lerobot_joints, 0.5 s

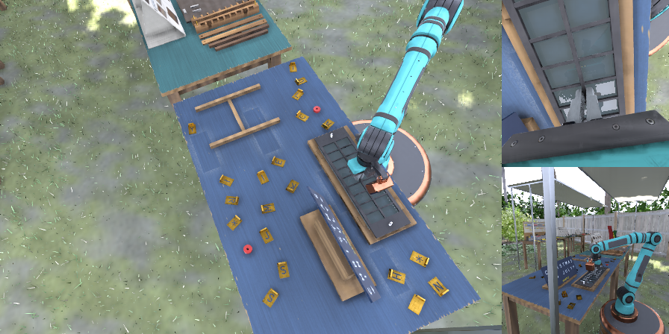R joints -21 -26 130 0 77 -53, 361 115 887, 1 -1 -100, -97 26 -1, 6. Base. Camera 905 352 1918, -22 -44 -87, -80 60 -10
{"j1.pos": -21.3, "j2.pos": -26.4, "j3.pos": 129.6, "j4.pos": -0.4, "j5.pos": 76.6, "j6.pos": -53.4, "grip.pos": 6, "forward.pos": 0.0, "left.pos": 0.0, "turn_left.pos": 0.0}

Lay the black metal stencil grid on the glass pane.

{"j1.pos": -21.1, "j2.pos": -26.3, "j3.pos": 129.8, "j4.pos": -0.2, "j5.pos": 76.3, "j6.pos": -53.7, "grip.pos": 22, "forward.pos": 0.0, "left.pos": 0.0, "turn_left.pos": 0.0}
